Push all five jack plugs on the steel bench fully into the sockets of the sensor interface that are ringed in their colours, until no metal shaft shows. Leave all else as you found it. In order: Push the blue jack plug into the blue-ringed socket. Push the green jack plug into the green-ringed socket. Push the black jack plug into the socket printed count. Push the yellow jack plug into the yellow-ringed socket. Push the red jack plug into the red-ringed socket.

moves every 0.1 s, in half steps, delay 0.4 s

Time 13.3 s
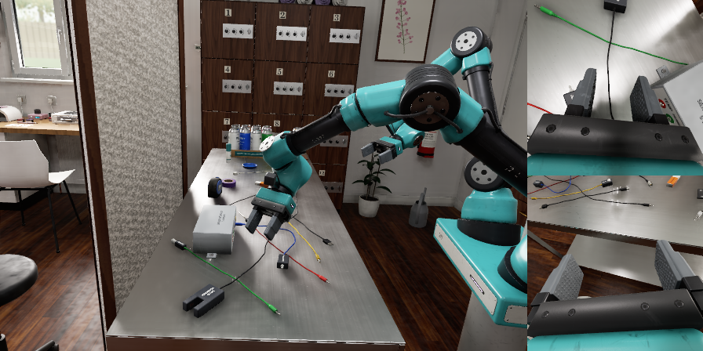C517 R607581581415538464461500592094 L501600446459566437417500555046

L509498454498464499500
L508498456498464499500
L511500455499464502500
L510502457498464499500
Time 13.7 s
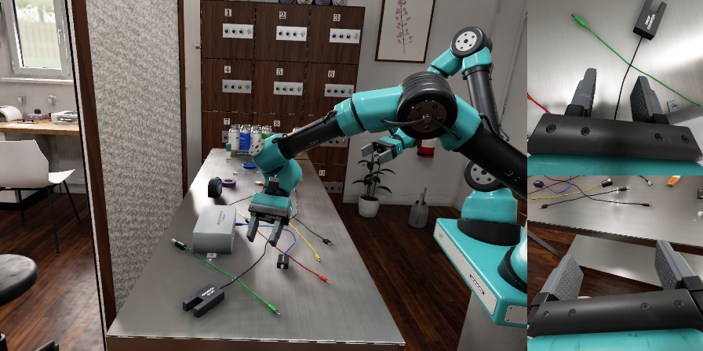C517 R607581581415538464461500592094 L502600436477565428405500531046

L510500457498464499500
L510500457497464501500
L510502457497464501500
L509504459498464499500
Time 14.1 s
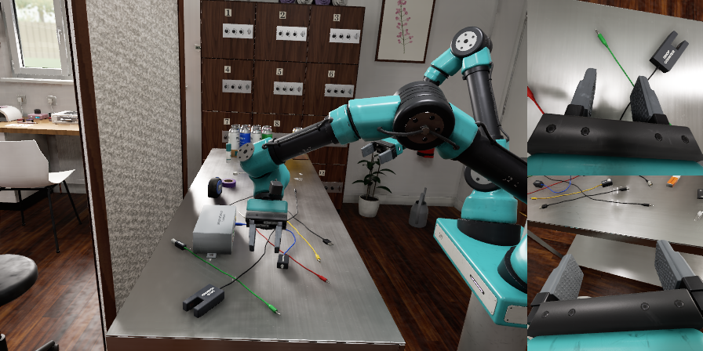C517 R607581581415538464461500592094 L504599426497565424400500504046

L511504460498464499500
L511506460498466499500
L508510460498466499500
L508512460498466499500
